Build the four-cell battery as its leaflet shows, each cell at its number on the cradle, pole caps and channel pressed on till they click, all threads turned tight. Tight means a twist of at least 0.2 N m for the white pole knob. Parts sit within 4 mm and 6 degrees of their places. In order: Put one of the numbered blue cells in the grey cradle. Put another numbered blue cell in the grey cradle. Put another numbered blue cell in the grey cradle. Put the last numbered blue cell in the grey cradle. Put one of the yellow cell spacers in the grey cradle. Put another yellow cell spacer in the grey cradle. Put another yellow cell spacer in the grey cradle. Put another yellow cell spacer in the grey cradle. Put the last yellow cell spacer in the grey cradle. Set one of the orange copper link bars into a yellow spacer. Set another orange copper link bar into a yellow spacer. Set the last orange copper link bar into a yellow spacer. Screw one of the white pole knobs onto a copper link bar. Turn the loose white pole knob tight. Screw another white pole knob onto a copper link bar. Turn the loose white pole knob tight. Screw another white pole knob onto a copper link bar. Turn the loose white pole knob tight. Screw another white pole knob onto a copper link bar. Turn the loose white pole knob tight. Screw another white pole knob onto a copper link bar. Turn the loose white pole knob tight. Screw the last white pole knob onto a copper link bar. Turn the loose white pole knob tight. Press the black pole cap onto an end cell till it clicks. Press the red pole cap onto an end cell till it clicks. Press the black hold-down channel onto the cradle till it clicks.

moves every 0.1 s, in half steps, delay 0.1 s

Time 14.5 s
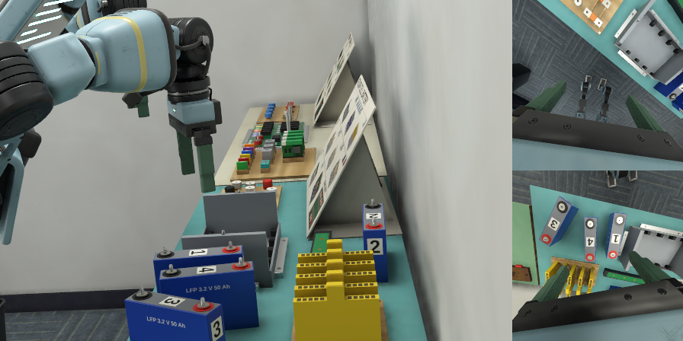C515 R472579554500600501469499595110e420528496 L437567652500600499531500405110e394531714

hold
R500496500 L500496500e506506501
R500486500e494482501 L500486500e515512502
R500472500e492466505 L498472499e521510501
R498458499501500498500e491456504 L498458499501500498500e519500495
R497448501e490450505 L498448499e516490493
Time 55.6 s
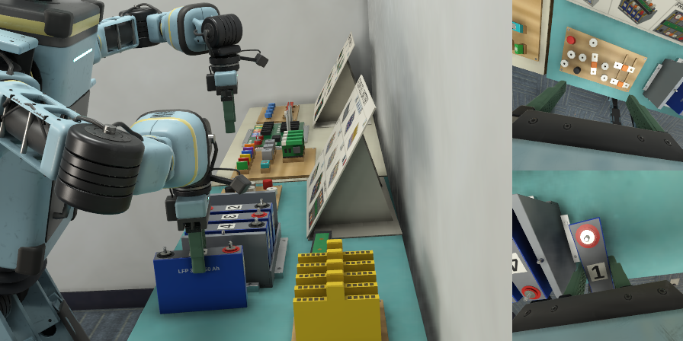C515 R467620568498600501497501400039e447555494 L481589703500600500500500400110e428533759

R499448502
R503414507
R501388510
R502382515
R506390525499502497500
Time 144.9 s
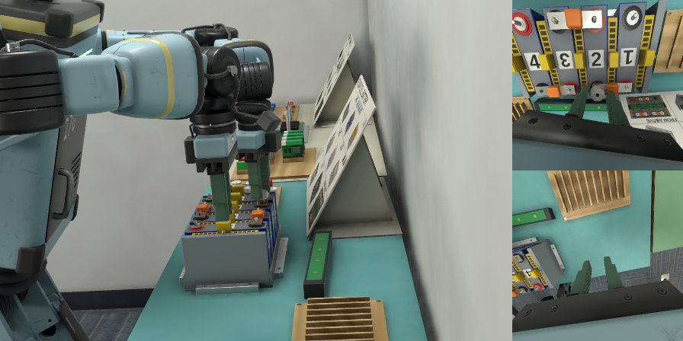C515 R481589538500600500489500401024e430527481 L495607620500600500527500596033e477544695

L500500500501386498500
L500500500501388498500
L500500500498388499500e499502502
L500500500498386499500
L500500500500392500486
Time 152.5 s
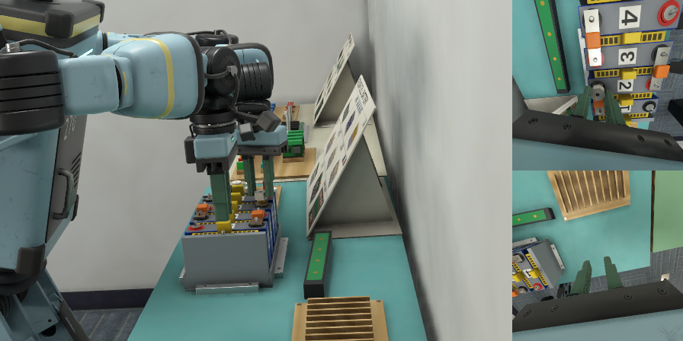C515 R481589538500600500489500401024e430527481 L495607620500600499413500549025e477547695

L500500500500612500500
L500500500500612500500
L500502500500612500500
L500502500500612500500
L500502500500614500500
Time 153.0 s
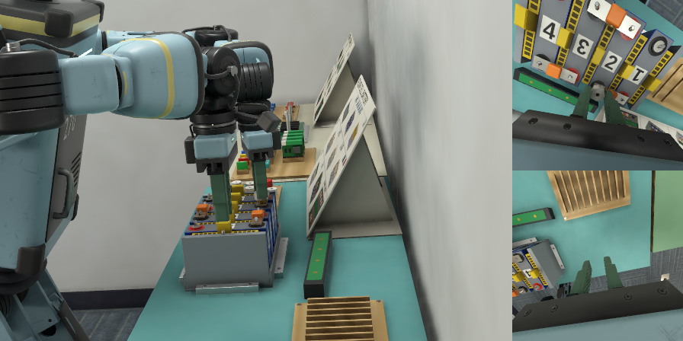C515 R481589538500600500489500401024e430527481 L495607620500600499498501600025e477544695

L500502500501614498500
L500500500501614498500
L500500500502614501500
L500500500502612501500
L500500500501612498500
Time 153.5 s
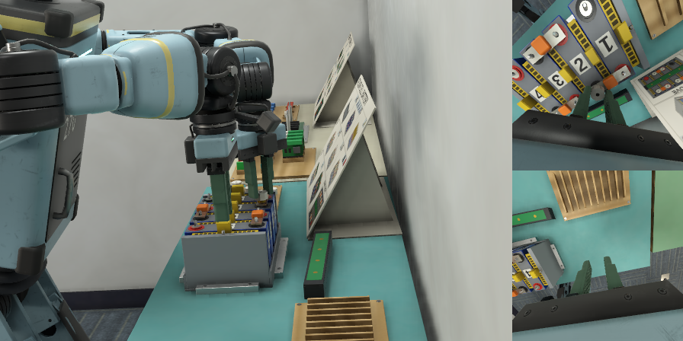C515 R481589538500600500489500401024e430527481 L495607620500600499586501551025e477543695

L500502500500614500500e500488500
L500500500500614500500
L500500500500614500500
L500500500500612500500
L500500500500612500500
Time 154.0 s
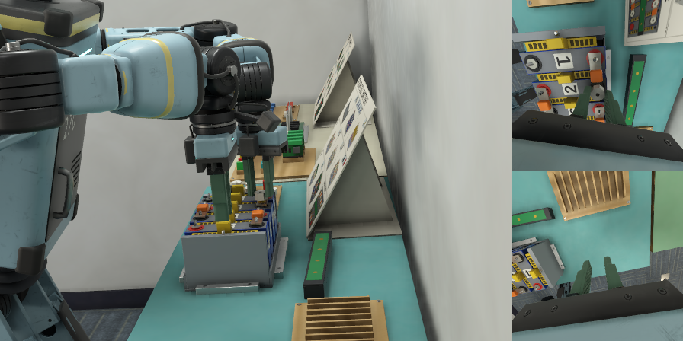C515 R481589538500600500489500401024e430527481 L495607620500600499587500451025e477541695

L500500500500614500500
L500500500500614500500
L500500500500614500500
L500500500500612500500
L500500500501612498500
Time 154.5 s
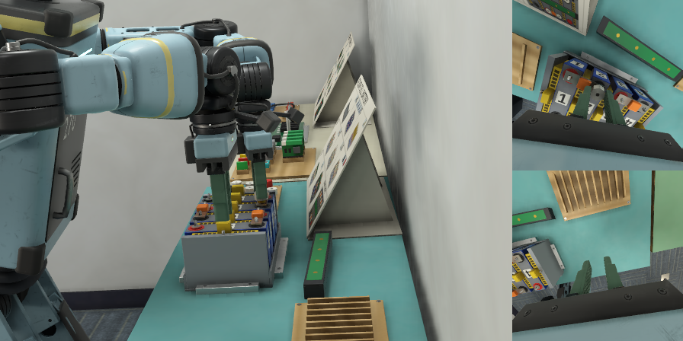C515 R481589538500600500489500401024e430527481 L495607620500600499501499400025e477541695

L500500500501614498500
L500500500500614500500
L500500500502606501500e502490497
L500500500502572501500
L500500500500536500510
